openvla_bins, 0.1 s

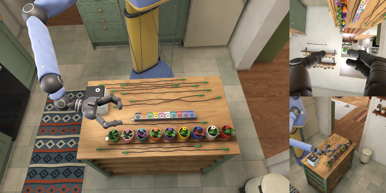R -117 81 918, 96 20 18, 8 -86 51, 59, tips 0 -46 174, 15 35 162, -15 35 162. Base. Camera 2071, -4 -50 -87

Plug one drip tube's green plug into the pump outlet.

130 138 130 115 124 125 78 128 131 125 128 128 128 128 128 128 128 128 128
